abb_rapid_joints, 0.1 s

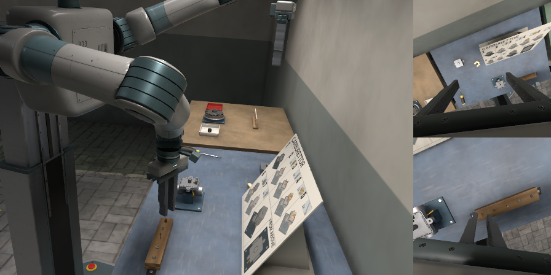R joints 91 20 -127 126 -113 61 -50, 410 -85 69, 0 -1 -100, -31 -95 0, 24. L joints 120 31 -102 81 -66 98 -131, 651 207 501, 0 0 -100, 0 -100 0, 128. Torso joints 819. Base. Camera 743 -910 660, -25 90 -37, 96 29 6
T_ROB_R: MoveAbsJ [91.4,20.1,-126.6,126.2,-112.6,61.2,-50.3], vmax, fine, tool0;
T_ROB_R: g_MoveTo 24.2;
T_ROB_L: MoveAbsJ [120.1,31.4,-101.8,81.0,-65.6,98.3,-131.3], vmax, fine, tool0;
T_ROB_L: g_MoveTo 128.0;
Set_torso [819.3];
Set_base [0.0,0.0,0.0];

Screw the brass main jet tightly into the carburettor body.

T_ROB_R: MoveAbsJ [89.1,20.1,-127.4,125.3,-115.3,60.6,-49.7], vmax, fine, tool0;
T_ROB_R: g_MoveTo 15.2;
